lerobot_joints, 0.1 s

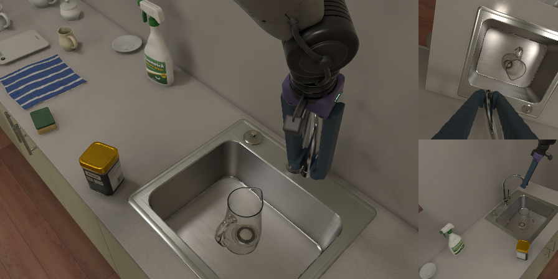R joints 5 31 104 22 29 -50, 822 10 230, 31 16 -94, -46 89 0, 19. Torso joints 234. Camera 396 -372 864, 30 62 -73, 90 -44 0
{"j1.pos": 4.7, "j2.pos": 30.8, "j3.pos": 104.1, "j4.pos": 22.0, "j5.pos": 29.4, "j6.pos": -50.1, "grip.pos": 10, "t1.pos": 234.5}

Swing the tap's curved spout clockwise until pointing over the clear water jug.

{"j1.pos": 1.7, "j2.pos": 28.5, "j3.pos": 108.3, "j4.pos": 17.3, "j5.pos": 25.5, "j6.pos": -35.8, "grip.pos": 0, "t1.pos": 234.3}
